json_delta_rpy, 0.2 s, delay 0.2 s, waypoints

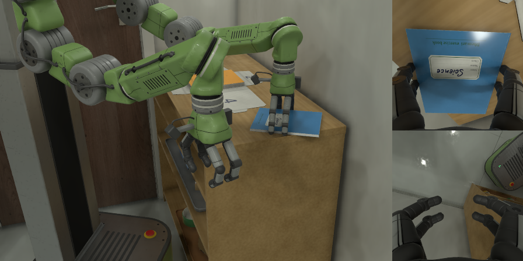R 511 -355 75, -1 0 -100, -73 68 0, 55, tips 18 -35 135, 18 35 135, -18 36 136, -18 -36 136. L 624 85 6, 0 0 -100, 5 100 0, 126, tips 18 84 140, 18 -84 140, -18 -85 140, -18 84 140. Base. Camera 694 -1083 545, -25 86 -44, 97 25 -5

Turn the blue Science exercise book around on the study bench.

{"right": {"position": {"x": 0.4, "y": -0.7, "z": -0.5}, "rotation": {"roll": -0.1, "pitch": -0.4, "yaw": 0.2}, "grip": 0.44, "thumb": {"thumb_x": 0.0, "thumb_y": -0.6, "thumb_z": 0.7}, "index": {"index_x": 0.0, "index_y": 0.5, "index_z": 0.2}, "middle": {"middle_x": 0.0, "middle_y": -0.2, "middle_z": 0.1}, "ring": {"ring_x": 0.0, "ring_y": 0.0, "ring_z": 0.1}}, "left": {"position": {"x": -25.6, "y": -10.4, "z": -2.7}, "rotation": {"roll": -0.1, "pitch": 0.5, "yaw": 13.0}, "thumb": {"thumb_x": 0.4, "thumb_y": -6.0, "thumb_z": 3.6}, "index": {"index_x": 0.0, "index_y": 8.4, "index_z": 3.5}, "middle": {"middle_x": 0.0, "middle_y": 10.0, "middle_z": 5.0}, "ring": {"ring_x": 0.0, "ring_y": -8.3, "ring_z": 4.1}}, "base": {"forward": 0.2, "left": -0.3, "turn_left": 0.0}}
